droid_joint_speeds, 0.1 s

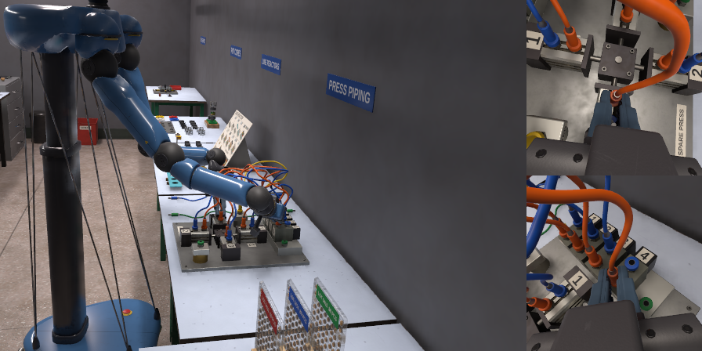R joints 24 39 43 56 -82 -95, 682 -282 927, 38 73 -57, 88 -47 0, 12. L joints -31 14 84 31 -71 -52, 485 -155 890, 11 -64 -76, -98 -18 0, 12. Torso joints 735. Base. Camera 473 -1861 1559, 9 95 -29, 100 -7 7

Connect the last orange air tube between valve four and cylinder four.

[0.00, 0.00, 0.00, 0.00, 0.01, 0.00, 1.00, 0.02, -0.04, 0.01, 0.06, 0.08, -0.06, 1.00, 0.004, 0.000, 0.000, 0.00]
